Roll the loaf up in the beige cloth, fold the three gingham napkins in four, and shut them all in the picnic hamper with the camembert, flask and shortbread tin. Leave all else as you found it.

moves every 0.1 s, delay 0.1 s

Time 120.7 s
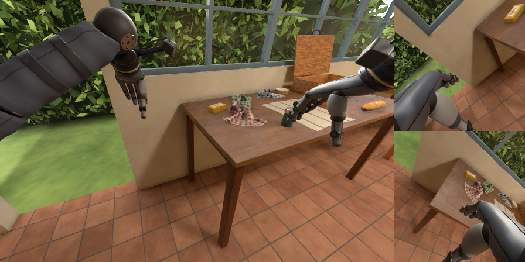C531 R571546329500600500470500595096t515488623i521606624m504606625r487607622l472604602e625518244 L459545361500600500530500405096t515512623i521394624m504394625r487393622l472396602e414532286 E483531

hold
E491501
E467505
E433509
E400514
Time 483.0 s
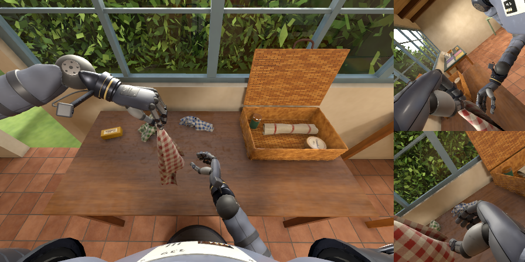C552 R501643323421534552555500584034t515523624i521571625m504571625r488572621l472574609e563629207 L474584320534594497407535509000t513460625i520450625m504451626r487453622l472451609e374550278 E500552

hold
R500500501t500501500r500497500l500497500
R499500502500499500500t500507499i500497500m500499500
R496500505500496500500t500501500i500500501m500500501
R494501508500494500500t500506499i500497500m500498500
R494501511500492500500t500499501i500498500m500497500e526505530
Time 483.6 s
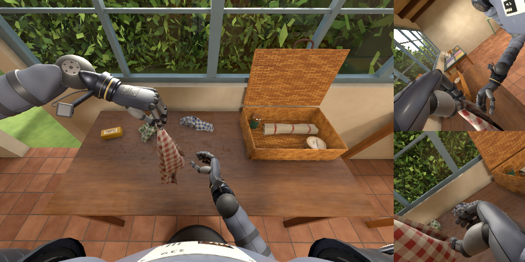C552 R500643324420534550553500585029t515527624i521570625m504571625r488569621l472571609e565630210 L474584320534594497407535509000t513460625i520450625m504451626r487453622l472451609e374550278 E500552

R494501512500491500500t500503499i500496499m500498499e528503534
R493501512500492500500t500498501i501500500m499500500e525502534
R493501511500492500500t500498500m500499500e521500532
R493501510500493499500
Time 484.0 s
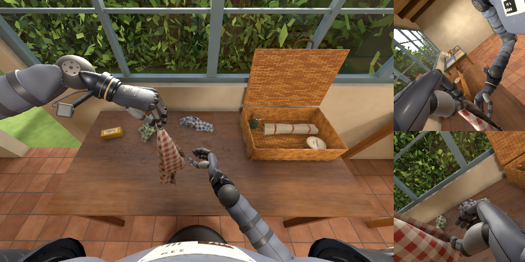C552 R496644328415534540543500590025t515528624i521567625m504569625r488569621l472571609e575631223 L474584320534594497407534509000t513460625i520450625m504451626r487453622l472451609e374550278 E500552

R493501508500495499500m500499500
R492503506500497500500i499500500
R492503504
R492502503
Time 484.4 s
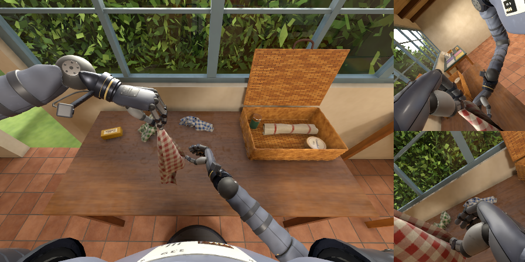C552 R493645332412534533535500594028t515526624i521569625m504568625r488569621l472571609e579631232 L474584320534594497407534509000t513460625i520450625m504451626r487453622l472451609e374550278 E500552

R492502502
R492503502
R492503503
R493503503
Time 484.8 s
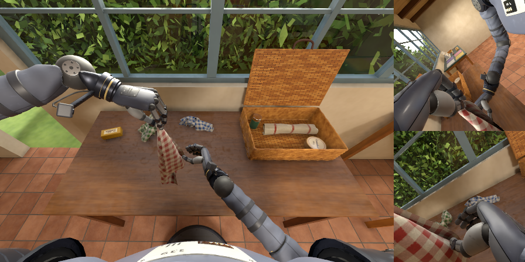C552 R490646333412534533535500594028t515526624i521569625m504568625r488569621l472571609e576632233 L474584320534594497407535509000t513460625i520450625m504451626r487453622l472451609e374550278 E500552

R494503503
R496502502
hold
R499500500
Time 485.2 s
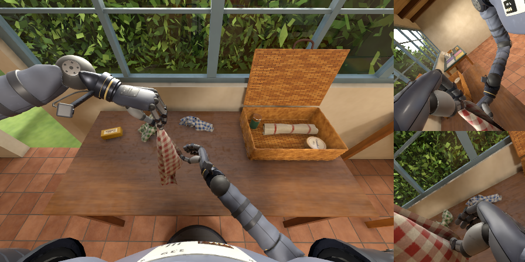C552 R487647334412534533535500594028t515526624i521569625m504568625r488569621l472571609e573633234 L474584320534594497407535509000t513460625i520450625m504451626r487453622l472451609e374550278 E500552

hold
hold
hold
hold
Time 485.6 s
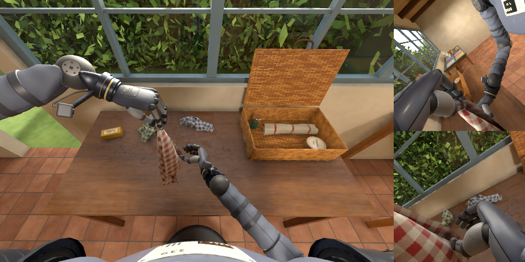C552 R487647334412534533535500594028t515526624i521569625m504568625r488569621l472571609e572633234 L474584320534594497407535509000t513460625i520450625m504451626r487453622l472451609e374550278 E500552

hold
hold
hold
hold
hold
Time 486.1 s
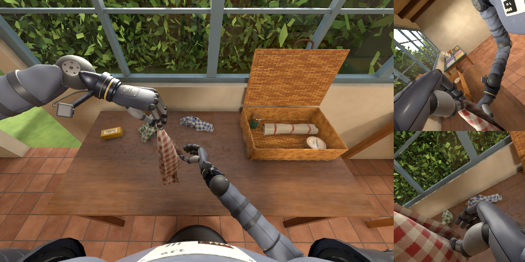C552 R487647334412534533535500594028t515526624i521569625m504568625r488569621l472571609e572633234 L474584320534594497407535509000t513460625i520450625m504451626r487453622l472451609e374550278 E500552

R500500500500499500500
R499500502500497500500
R498501504500496500500
R498502505500495500500
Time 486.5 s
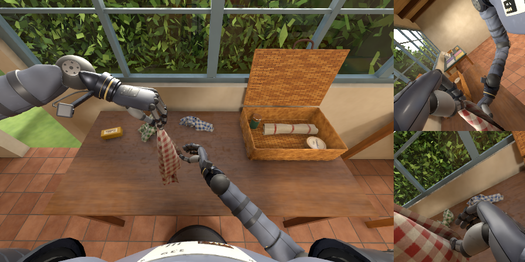C552 R486647335411534531533500595028t515526624i521569625m504568625r488569621l472571609e574633236 L474584320534594497407535509000t513460625i520450625m504451626r487453622l472451609e374550278 E500552

R498502505500494500500
R498501504500494500500
R499501504500495500500
R498501505500494500500
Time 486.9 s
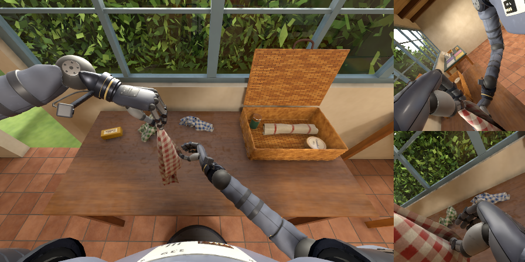C552 R485648336409534523525500597028t515525624i521569625m504568625r488569621l472571609e579631244 L474584320534594497407535509000t513460625i520450625m504451626r487453622l472451609e374550278 E500552

R497502505500494500500
R498502505500495500500
R499501504500496500500
R499500503500497499500
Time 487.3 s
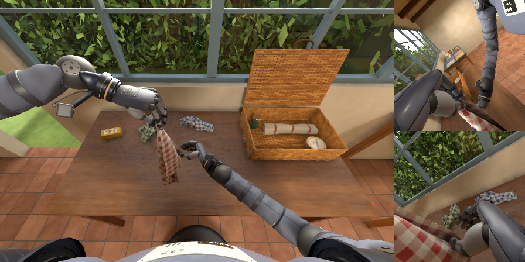C552 R484649338407534516517500599028t515525624i521569625m504568625r488569621l472571609e583629251 L474584320534594497407535509000t513460625i520450625m504451626r487453622l472451609e374550278 E500552

hold
R500500500500499500500
hold
R500500500
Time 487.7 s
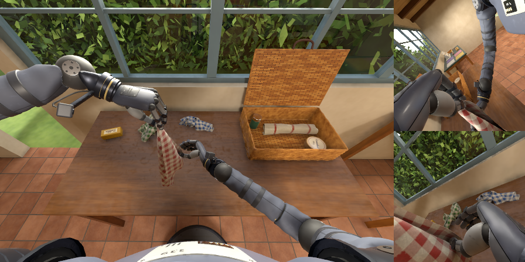C552 R484649339407534514515500599028t515525624i521569625m504568625r488569621l472571609e585628255 L474584320534594497407535509000t513460625i520450625m504451626r487453622l472451609e374550278 E500552

hold
hold
hold
hold
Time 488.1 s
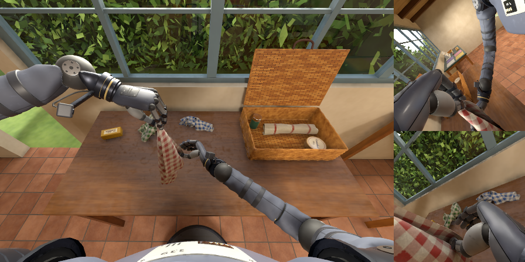C552 R484649339407534514515500599028t515525624i521569625m504568625r488569621l472571609e585628255 L474584320534594497407535509000t513460625i520450625m504451626r487453622l472451609e374550278 E500552

hold
hold
hold
hold
